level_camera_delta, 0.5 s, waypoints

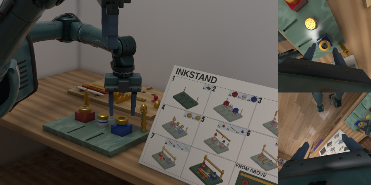R -61 213 1020, 0 100 0, -17 0 98, 110. L -38 519 1359, 0 100 0, 99 0 11, 56. Base. Camera 613, 1 32 95, 100 -3 0

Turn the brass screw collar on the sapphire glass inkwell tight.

R500499500 L500522501
